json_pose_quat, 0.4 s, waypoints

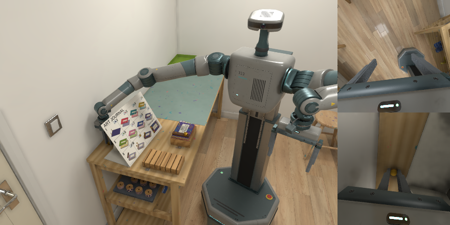R 604 -703 16, 0 0 -100, -34 94 0, 24. L 473 310 350, 0 0 -100, 0 -100 0, 128. Base. Camera 1254 397 1013, -63 -55 -55, -64 77 -4
{"right": {"position": [0.604, -0.703, 0.016], "rotation": [0.001, -0.174, 0.985, 0.000], "gripper": 0.024}, "left": {"position": [0.473, 0.310, 0.350], "rotation": [0.001, 1.000, 0.000, -0.001], "gripper": 0.128}, "base": [0.000, 0.000, 0.000]}

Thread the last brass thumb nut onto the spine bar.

{"right": {"position": [0.605, -0.702, 0.040], "gripper": 0.016}, "left": {"rotation": [0.001, 1.000, 0.000, -0.002]}}
